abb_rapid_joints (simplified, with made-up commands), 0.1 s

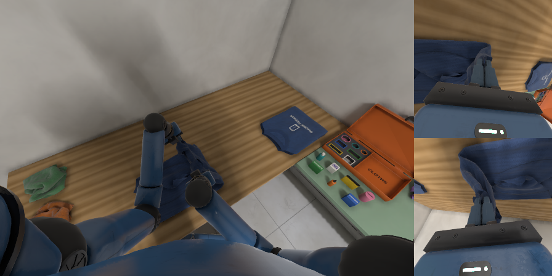R joints -56 -3 127 -27 -102 12, 369 40 996, 55 2 -84, -46 84 -28, 7. L joints -1 12 112 10 -103 -141, 554 167 997, 35 -18 -92, 49 -80 34, 7. Torso joints 735. Base. Head 3 54. Camera 102 5 1651, 58 3 -81, 5 -100 0
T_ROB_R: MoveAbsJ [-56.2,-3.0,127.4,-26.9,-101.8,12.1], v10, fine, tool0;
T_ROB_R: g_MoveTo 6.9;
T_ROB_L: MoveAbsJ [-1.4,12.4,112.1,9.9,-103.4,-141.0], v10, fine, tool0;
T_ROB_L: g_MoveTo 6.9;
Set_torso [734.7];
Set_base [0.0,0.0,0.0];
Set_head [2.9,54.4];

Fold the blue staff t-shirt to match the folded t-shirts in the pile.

T_ROB_R: MoveAbsJ [-56.1,-3.1,127.4,-26.9,-101.8,12.1], v300, fine, tool0;
T_ROB_R: g_MoveTo 4.6;
T_ROB_L: MoveAbsJ [-1.6,12.5,112.0,9.7,-103.2,-140.9], v300, fine, tool0;
T_ROB_L: g_MoveTo 5.4;
Set_base [-22.9,33.6,0.0];
Set_head [2.8,54.4];
